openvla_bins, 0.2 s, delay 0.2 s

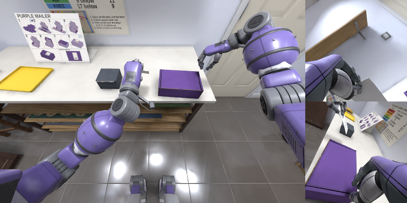R 281 -184 545, 1 56 83, -91 -35 24, 14, tips 15 32 125, 21 61 125, 4 62 126, -13 63 122. L -58 -142 461, 4 -36 93, -3 93 36, 0, tips 15 -43 124, 24 -53 125, 7 -55 124, -10 -43 56. Base. Head 0 56. Camera 492, 0 -56 -83

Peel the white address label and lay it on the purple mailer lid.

128 128 128 128 128 128 39 128 128 128 128 128 128 128 128 128 128 128 128 174 124 136 135 129 130 0 128 128 128 128 128 128 128 128 128 128 128 128 128 128 128 128 128
